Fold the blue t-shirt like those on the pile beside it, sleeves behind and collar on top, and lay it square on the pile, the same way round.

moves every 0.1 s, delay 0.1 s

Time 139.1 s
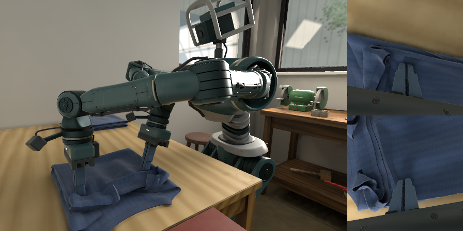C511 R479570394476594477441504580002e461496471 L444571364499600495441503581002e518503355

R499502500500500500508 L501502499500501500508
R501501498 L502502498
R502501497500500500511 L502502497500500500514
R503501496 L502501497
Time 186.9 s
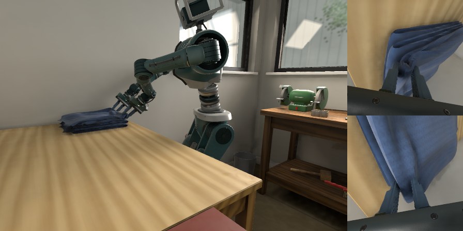C511 R395561598436572473441432457024e483483651 L424561559427568495440432457024e464492493

hold
R501500500500500499500 L500500500
R502501501 L502500501501500499500
R503501502501500498500 L504501502502500498500
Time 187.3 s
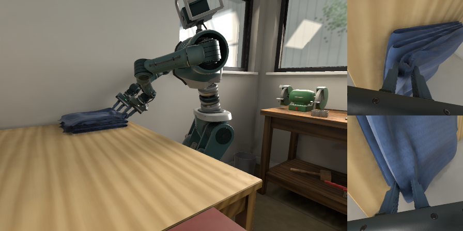C511 R396561598437573473440432457024e483483652 L424561559427568495440432457024e464492493

R505500502502500497500 L505501503502500497500
R506499503503500496500 L506500504502500497500
R507500504503500496500 L507499504503500496500
R507499504503500496500 L508500504503500495500
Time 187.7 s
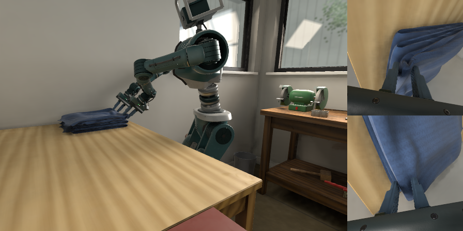C511 R397561599439576475438435456024e483482652 L426561560429570497438436455024e464492493

R508500504503500495500 L507499504503500495500
R508499504503500495500 L508499505504500496500
R508499504504500495500 L508499504504500496500
R508499503504500495500 L508499504503500495500
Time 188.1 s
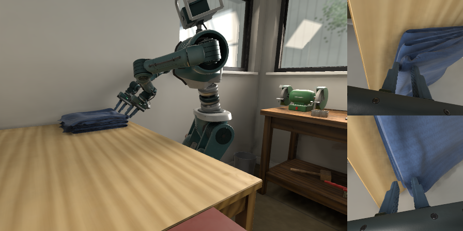C511 R401561601445581479433443452024e484480653 L430561562435576501433443452024e464492491

R508498503503500495500 L507498503503500495500
R508497503503500496500 L507498503503500495500
R507497502503500496500 L506497503503500496500
R505497502503500496500 L506497503503500497500
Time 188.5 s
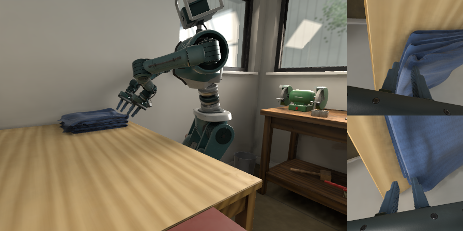C511 R405560603451585484430450450024e485479653 L433560563440580505430450449024e463492489

R504498502502500497500 L505498502502500497500
R504498501501500498500 L504498501502500497500
R502499501501500498500
hold
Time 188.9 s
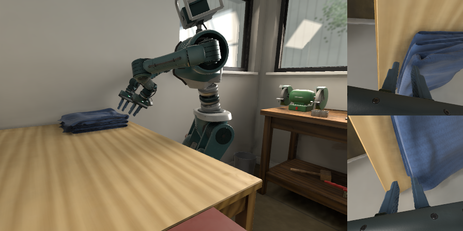C511 R406559604454588486428454448024e485479653 L435559564444582507428455448024e463492488

R500500500
hold
L500499500
R500498500 L502494498500500499500
R499496501501500499500 L504489495500500498500
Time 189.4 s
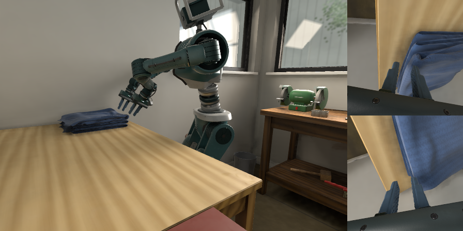C511 R406559604455588487427455448024e485479653 L435558564444582507428455448024e463491487

R499495501502501499500 L506485493500500497500
R499494501502501499500 L506484491500499497500
R499494501502500499500 L506482489500499496500
R499494501503500498500 L507481487499499496540
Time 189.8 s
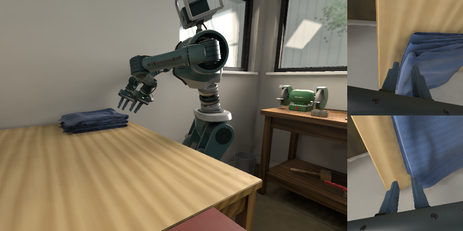C511 R406556604456589489426457448024e485478653 L437552561447585507426458447024e461488483

R498494501503500498500 L507480485499499496540
R497493501503500498500e495495498 L508479483500499495540
R496494501503501498500e492495496 L508478480500499495540
R496494500503501498500 L508478477500499495540
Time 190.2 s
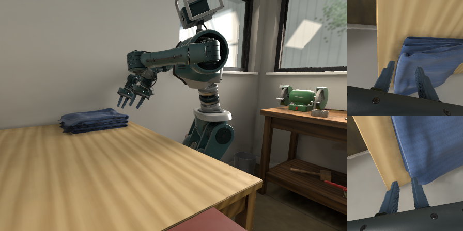C511 R405554605458591493425462446024e482476652 L441543554453588507424463446049e459482475

R496495500504501498500 L508478474500499495540
R494494500504500498500 L508478471499499494540
R493495500503500498500 L508479468499499494538
R493496499503501497500 L508480466499498494500
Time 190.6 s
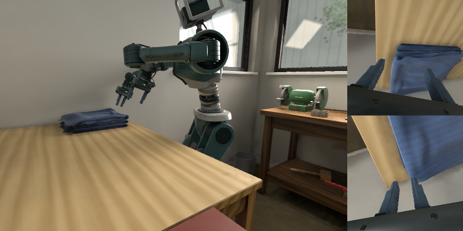C511 R403551605461592498424467444024e479476650 L444533542460591506422469446085e459478462

R493497498504501497500 L507481464500498495500
R492497498504500498500 L507481462500499495500
R491498498503500498500 L507483460499499494500
R491498497503501498500 L506484459499499494500
